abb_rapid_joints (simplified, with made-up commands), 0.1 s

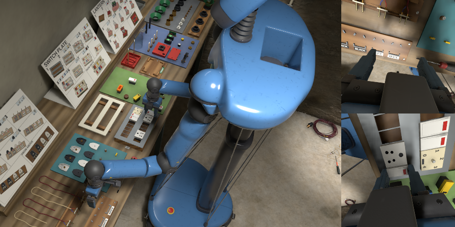R joints -24 -11 115 0 -104 -63, 344 -102 62, 0 -1 -100, 100 -7 0, 43. L joints 37 10 104 0 -114 -36, 405 456 128, 0 0 -100, 0 -100 0, 94. Torso joints 762. Base. Camera 84 985 1508, 9 -61 -79, -95 -28 11
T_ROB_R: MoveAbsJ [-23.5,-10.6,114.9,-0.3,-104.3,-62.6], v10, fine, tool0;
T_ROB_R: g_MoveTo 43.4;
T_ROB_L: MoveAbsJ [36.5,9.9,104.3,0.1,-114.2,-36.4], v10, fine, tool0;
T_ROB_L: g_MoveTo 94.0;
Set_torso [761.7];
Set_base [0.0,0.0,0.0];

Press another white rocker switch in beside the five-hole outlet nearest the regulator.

T_ROB_R: MoveAbsJ [-23.5,-10.7,114.0,-0.3,-103.3,-62.5], v40, fine, tool0;
T_ROB_R: g_MoveTo 34.4;
Set_base [0.1,0.2,0.0];
